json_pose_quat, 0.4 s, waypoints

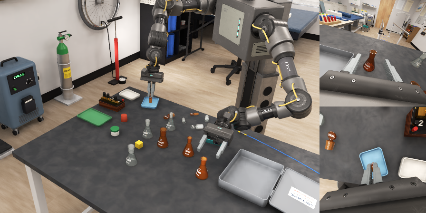R 590 51 57, 14 21 -97, 82 -57 0, 5. L 540 599 86, 74 62 -26, 64 -77 0, 66. Camera 1059 1410 831, -31 -80 -51, -94 34 3
{"right": {"position": [0.590, 0.051, 0.057], "rotation": [0.062, -0.877, -0.462, -0.114], "gripper": 0.005}, "left": {"position": [0.540, 0.599, 0.086], "rotation": [0.207, -0.745, -0.272, -0.572], "gripper": 0.066}}

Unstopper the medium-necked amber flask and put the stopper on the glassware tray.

{"right": {"position": [0.590, 0.051, 0.049], "rotation": [0.062, -0.876, -0.465, -0.115], "gripper": 0.000}, "left": {"position": [0.528, 0.588, 0.124], "rotation": [0.208, -0.744, -0.272, -0.573]}}
